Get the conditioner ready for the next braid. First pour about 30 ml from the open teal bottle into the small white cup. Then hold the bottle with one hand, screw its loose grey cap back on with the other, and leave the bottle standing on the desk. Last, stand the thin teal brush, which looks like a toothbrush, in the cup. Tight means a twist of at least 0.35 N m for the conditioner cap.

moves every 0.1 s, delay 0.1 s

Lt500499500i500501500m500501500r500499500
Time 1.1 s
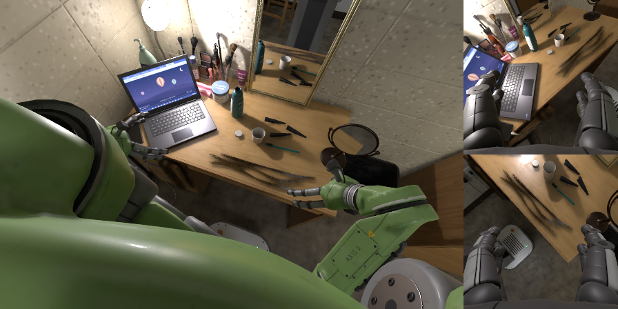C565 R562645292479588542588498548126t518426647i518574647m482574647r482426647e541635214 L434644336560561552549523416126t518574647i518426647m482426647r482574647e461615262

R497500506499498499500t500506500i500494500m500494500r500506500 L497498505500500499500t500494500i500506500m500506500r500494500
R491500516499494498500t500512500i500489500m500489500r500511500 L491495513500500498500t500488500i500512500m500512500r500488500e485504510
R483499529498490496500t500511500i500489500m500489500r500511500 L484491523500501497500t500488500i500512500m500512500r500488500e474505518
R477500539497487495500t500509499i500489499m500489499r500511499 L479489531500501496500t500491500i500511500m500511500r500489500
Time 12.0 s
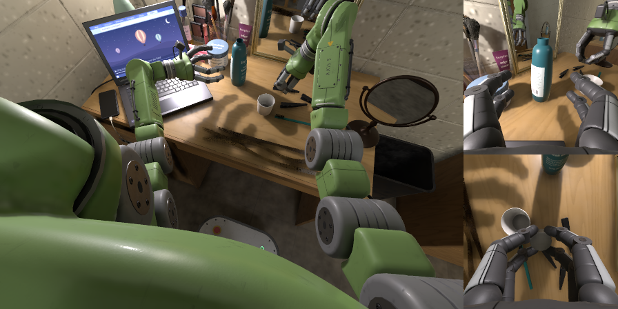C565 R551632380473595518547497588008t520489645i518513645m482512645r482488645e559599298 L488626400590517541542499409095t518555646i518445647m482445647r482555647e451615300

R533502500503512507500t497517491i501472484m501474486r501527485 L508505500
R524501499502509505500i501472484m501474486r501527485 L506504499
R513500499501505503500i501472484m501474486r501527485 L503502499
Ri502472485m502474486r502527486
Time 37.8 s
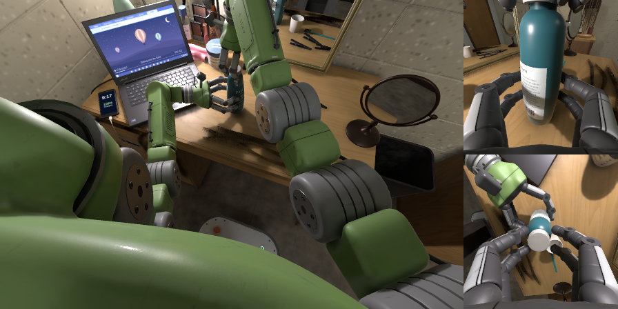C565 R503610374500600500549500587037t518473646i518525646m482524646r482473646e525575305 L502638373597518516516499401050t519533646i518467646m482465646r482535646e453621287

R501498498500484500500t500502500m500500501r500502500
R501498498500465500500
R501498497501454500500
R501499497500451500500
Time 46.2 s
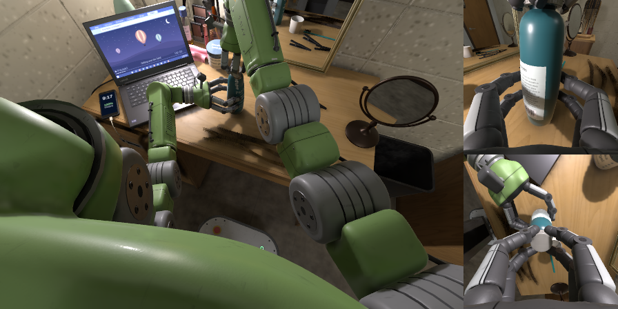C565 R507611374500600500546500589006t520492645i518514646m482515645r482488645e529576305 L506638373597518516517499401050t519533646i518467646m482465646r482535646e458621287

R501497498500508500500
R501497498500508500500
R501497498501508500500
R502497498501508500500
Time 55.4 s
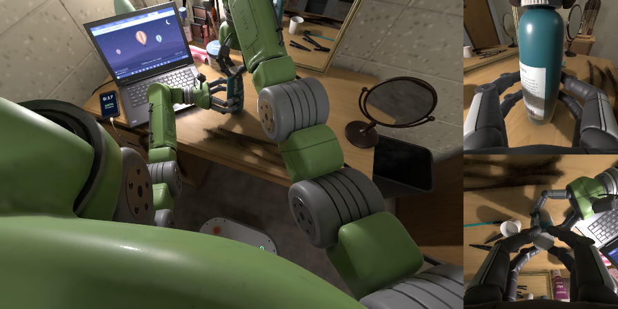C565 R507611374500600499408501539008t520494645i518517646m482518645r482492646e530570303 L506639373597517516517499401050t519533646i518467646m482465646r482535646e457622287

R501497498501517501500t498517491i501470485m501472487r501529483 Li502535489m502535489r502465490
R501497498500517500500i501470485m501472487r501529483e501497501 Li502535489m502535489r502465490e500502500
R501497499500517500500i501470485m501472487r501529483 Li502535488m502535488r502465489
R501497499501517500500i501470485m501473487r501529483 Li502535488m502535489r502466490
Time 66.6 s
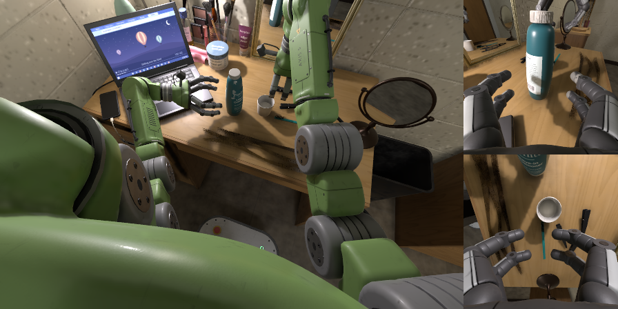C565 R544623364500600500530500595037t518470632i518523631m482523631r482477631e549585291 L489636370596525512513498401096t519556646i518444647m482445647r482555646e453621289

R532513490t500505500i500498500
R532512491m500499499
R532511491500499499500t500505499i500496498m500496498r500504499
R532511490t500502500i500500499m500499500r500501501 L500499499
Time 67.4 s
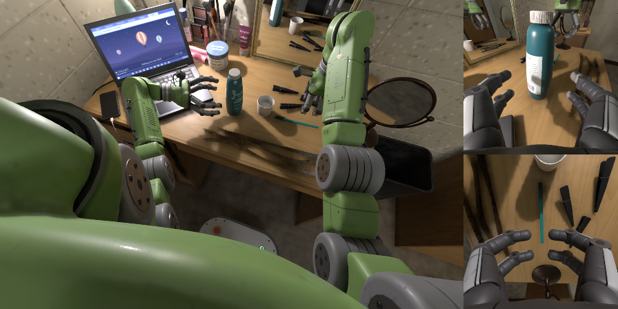C565 R570634357499600500528500596023t518480630i518519630m482519630r482481630e561592283 L489636370596525512513499401096t519556646i518444647m482445647r482555646e453620289

R514520495e505512496
R506520497e502510496
R501517498
R500512498
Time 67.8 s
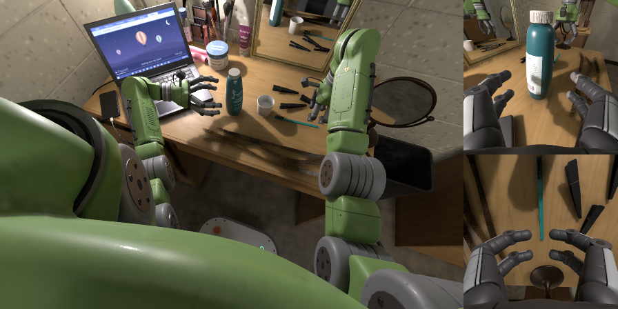C565 R577642355500600500528500596024t518480630i518520631m482520631r482480631e564597281 L489636370596525512513498401096t519556646i518444647m482445647r482555646e452620289

R500507499
hold
hold
hold
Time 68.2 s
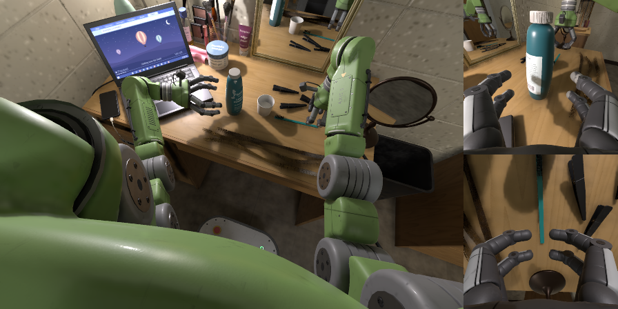C565 R577646355500600500528500596024t518480630i518520631m482520631r482480631e564599281 L489636370596525512513499401096t519556646i518444647m482445647r482555646e453620289

hold
hold
R500500499
hold
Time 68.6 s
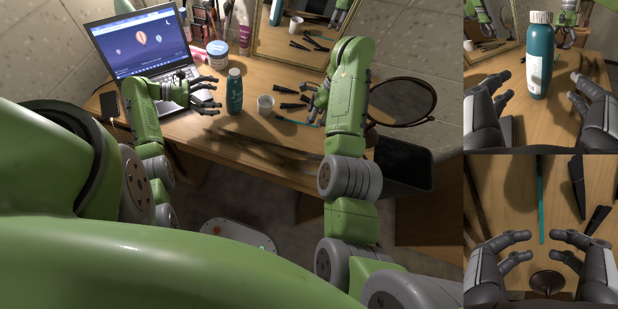C565 R577645355500600500528500596024t518480630i518520631m482520631r482480631e564599281 L489636370596525512513499401096t519556646i518444647m482445647r482555646e453620289

R500500499
hold
hold
R500510499t500501499i500498499m500498499r500502499
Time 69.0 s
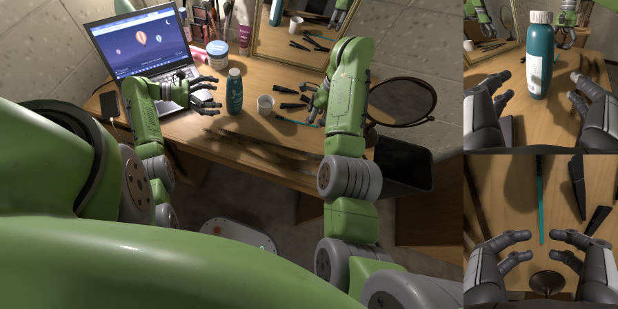C565 R577646355500600500528500596024t518480630i518520631m482520631r482480631e564599281 L489636370596525512513499401096t519556646i518444647m482445647r482555646e453620289

R500520500501499500500t500504499i500495498m500495498r500505498
R500526500t500501500i500498500m500498500r500501500
R500524500t500503499i500495498m500495498r500505498
R500519500500500500500t500499501i500502501m500501501r500499501
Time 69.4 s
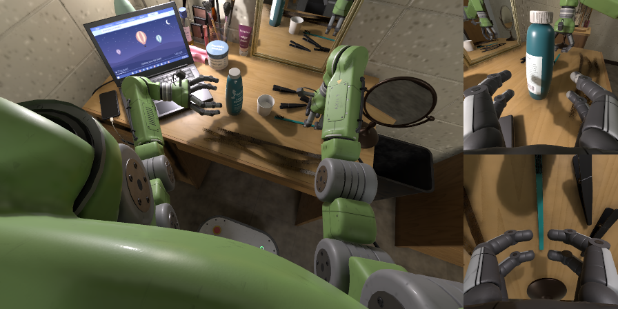C565 R577653356500600500527500596019t518482630i518517629m482517629r482482629e564603280 L489636371596525512513499401096t519556646i518444647m482445647r482555646e453620289

R500513499i500502501
R500506499
hold
R501499499
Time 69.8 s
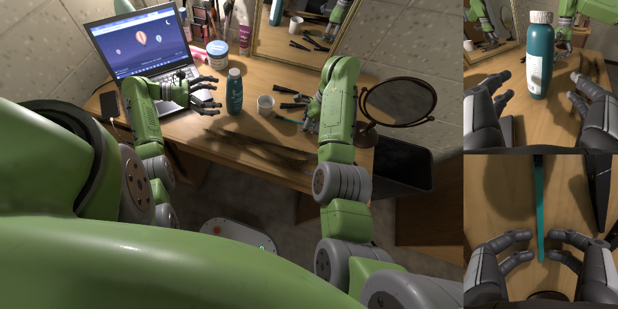C565 R576659356500600500527500596021t518482630i518518630m482518630r482482630e563606280 L489636370596525512513499401096t519556646i518444647m482445647r482555646e453620289

hold
hold
hold
R500500499
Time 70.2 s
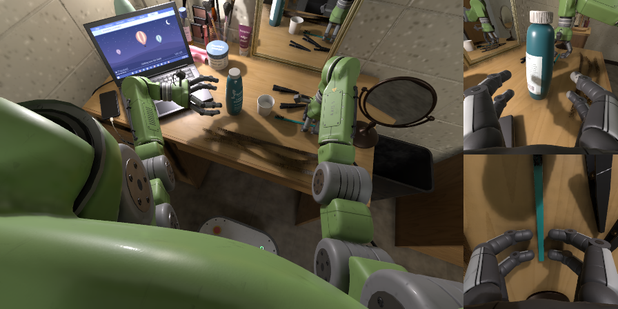C565 R577659356500600500527500596021t518482631i518519631m482518630r482482630e564606280 L489636370596525512513499401096t519556646i518444647m482445647r482555646e453620289

R500501499
R500502499
R500503499
hold
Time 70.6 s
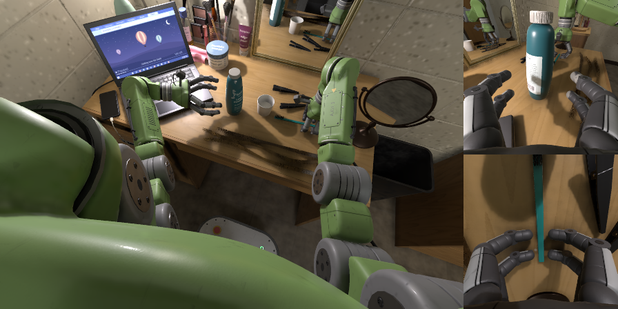C565 R576660356500600500527500596021t518482631i518519631m482518630r482482630e563607280 L489636370596525512513499401096t519556646i518444647m482445647r482555646e453620289

hold
Rt500505500i500496500m500496500r500504500
Ri500495500
Rt500505500m500495500r500504500
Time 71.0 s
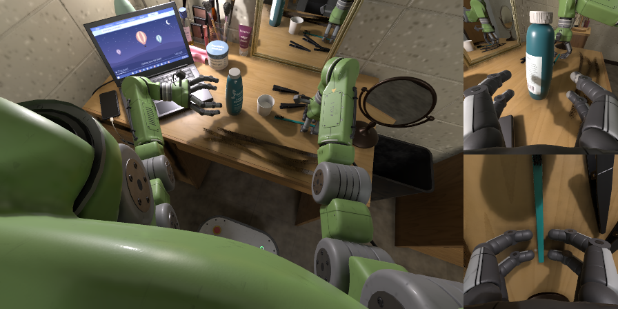C565 R577660356500600500527500596020t518482630i518518630m482518630r482482630e564607280 L489636371596525512513499401096t519556646i518444647m482445647r482555646e453620289

Rt500503500i500495500m500496500r500504500
R501502498i500496501m500496501r500504501
Rt500502501i500496501m500496501r500504501
Rt500503500i500495500m500496500r500504500
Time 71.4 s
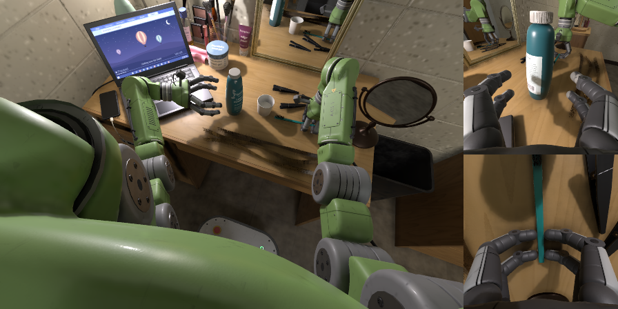C565 R577660356500600500527500596009t518488630i518512630m482512630r482487630e564607280 L489636371596525512513499401096t519556646i518444647m482445647r482555646e453620289

R500503498t500499500i500499500m500499500r500501500
R500503498t500501498i500496497m500496497r500504497
Rt500502498i500495497m500495497r500505497
R500502498
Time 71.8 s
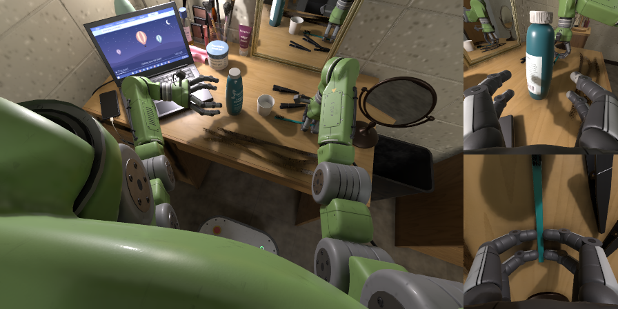C565 R577660356500600500528500596007t518488630i518510630m482511630r482489630e564607280 L489636371596525512513499401096t519556646i518444647m482445647r482555646e453620289

Ri500496498
hold
hold
hold
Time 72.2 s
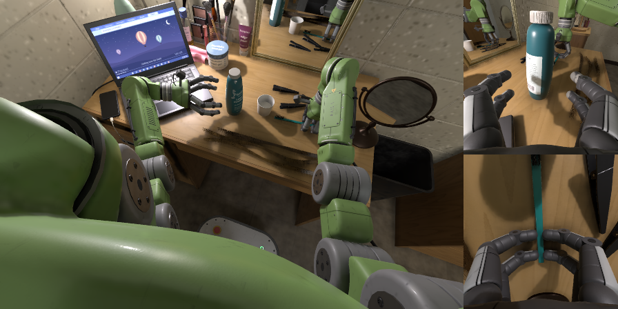C565 R577660356500600500528500596006t518488630i518510630m482510630r482489630e564607280 L489636371596525512513499401096t519556646i518444647m482445647r482555646e453620289

hold
hold
R500492498
R500481498
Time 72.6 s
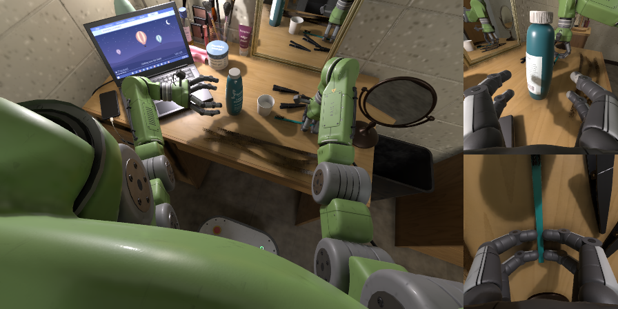C565 R577660356500600500527500596006t518488630i518510630m482510630r482489630e564607280 L489636371596525512513499401096t519556646i518444647m482445647r482555646e453620289

R501466499
R500456499t500502499i500495498m500495498r500506497
R498449501501498498500t500503498m500494497r500507496
R495447504502495495500i500494497r500508496
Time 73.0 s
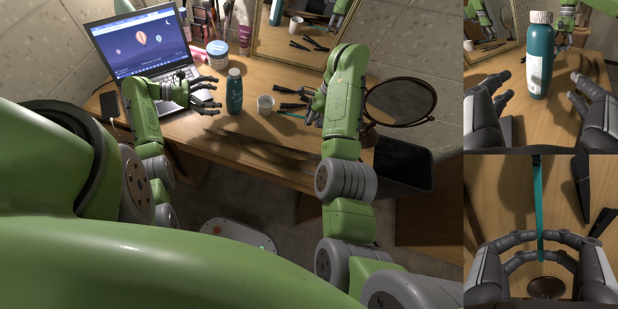C565 R576648356500600500527500596005t518489630i518510630m482510630r482489630e564601281 L489636370596525512513499401096t519556646i518444647m482445647r482555646e452620289

R489451509504490488500t500504498i500493496m500493496r500509495
R484457513507486483500i500492496m500492496
R481466516509483480500t500505497i500491495m500491495r500510494e476492498
R481475516509481478500r500511494e476500495
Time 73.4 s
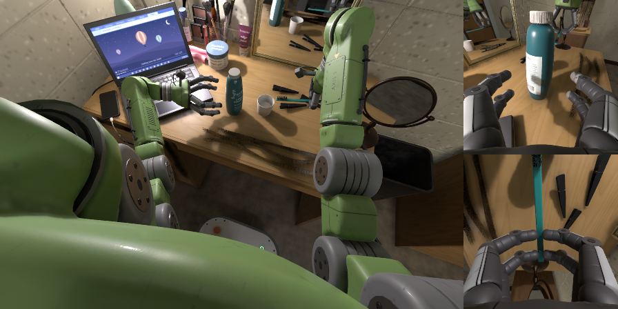C565 R572627360515599508513490599005t518489630i518510630m482510630r482489630e558591282 L489636371596525512513499401096t519556646i518444647m482445647r482555646e452620289

R480482517509481478500t500506496i500490494m500490494r500512493e476506492
R481487516510482479500 Le500498502
R482488517510481479500
R482490516510481478500
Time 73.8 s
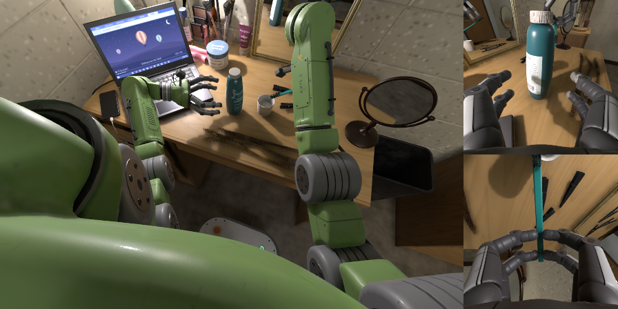C565 R565618368540587529481477596005t518489630i518510630m482510630r482489630e549593279 L489636371596525512513499401096t519556646i518444647m482445647r482555646e453619289

R482490516510481478500
R481490516510481479500
R483490515509483480500
R485491513509484482500
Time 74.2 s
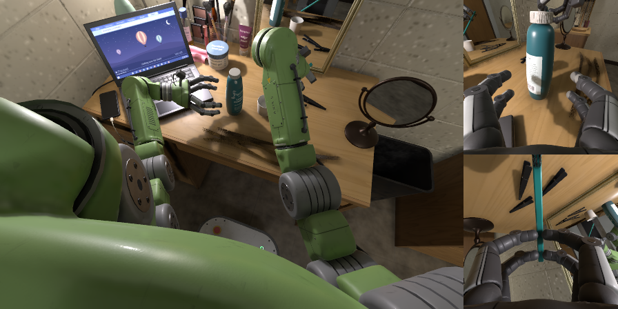C565 R558614376553567553448476582005t518489630i518510630m482510630r482489630e542601274 L489636371596525512513499401096t519556646i518444647m482445647r482555646e453619289

R488493510507487485500
R492495507505491489500
R496497504503495494500
hold
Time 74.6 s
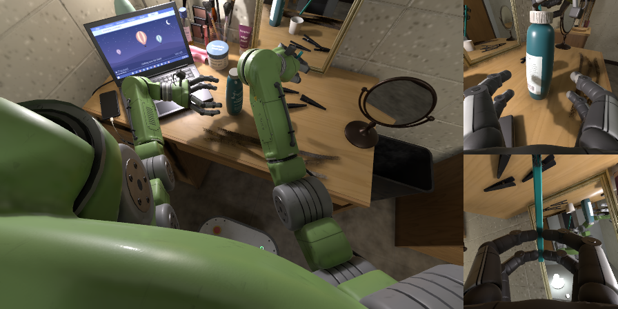C565 R552610382554549568429483568005t518489630i518510630m482510630r482489630e541606270 L489636371596525512513499401096t519556646i518444647m482445647r482555646e453619289

hold
hold
R501499498
hold
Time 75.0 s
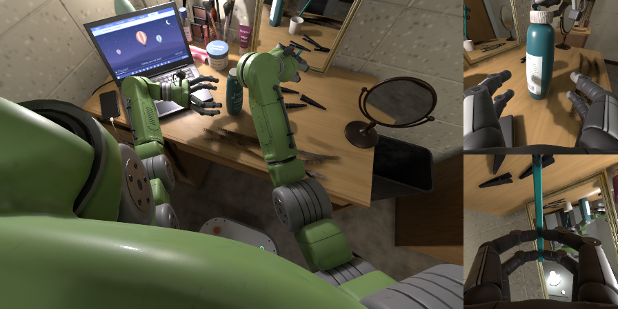C565 R552610382554547570428483567005t518489630i518510630m482510630r482489630e541607270 L489636371596525512513499401096t519556646i518444647m482445647r482555646e453619289

hold
R500507498
R498516498
R497521497
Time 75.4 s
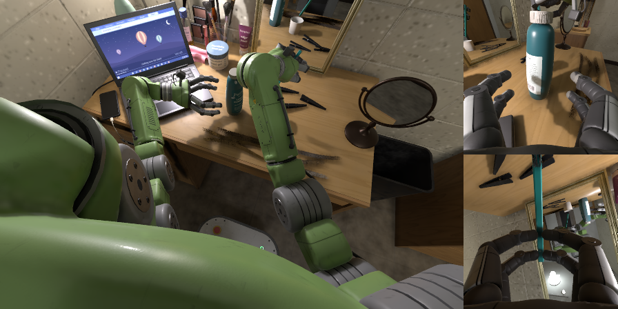C565 R552611382554547570428483567005t518489630i518510630m482510630r482489630e541607269 L489636371596525512513499401096t519556646i518444647m482445647r482555646e453619289

R498521497
R498521497
R497521497
R497519497
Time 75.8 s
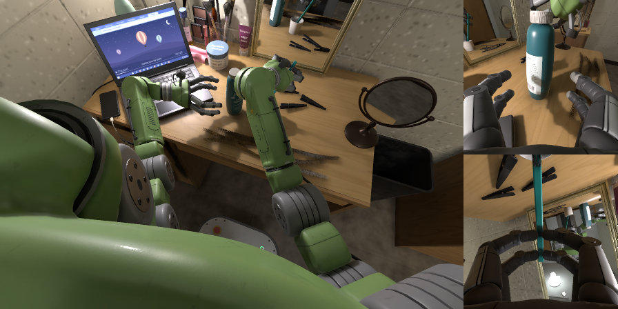C565 R551619382554547570428483567005t518489630i518510630m482510630r482489630e541611267 L489636371596525512513499401096t519556646i518444647m482445647r482555646e453619289

R498517497
R499510498
R500503498
hold
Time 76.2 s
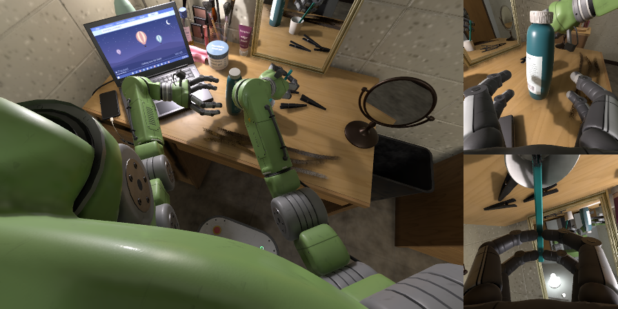C565 R549627381554547570428483567005t518489630i518510630m482510630r482489630e541614266 L489636371596525512513499401096t519556646i518444647m482445647r482555646e453619289

hold
Rt500504498i500492496m500492496r500509495
Rt500502499i500497498m500497498r500503498
Rt500499500i500501500m500501500r500499500
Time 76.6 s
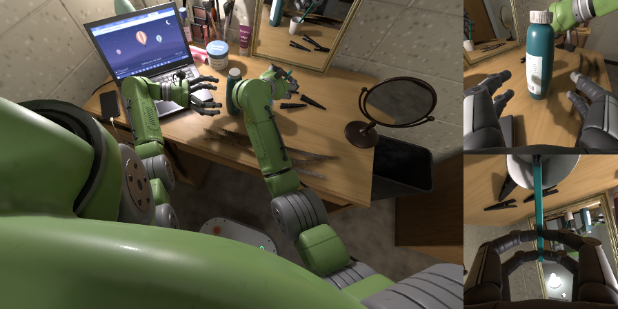C565 R549627381554547570428483567005t518489630i518510630m482510630r482489630e541614266 L489636371596525512513499401096t519556646i518444647m482445647r482555646e453619289

Rt500498500
Rt500497500i500503500m500503500r500498500
Rt500495500i500506500m500506500r500495500
Rt500490500i500512500m500511500r500489500
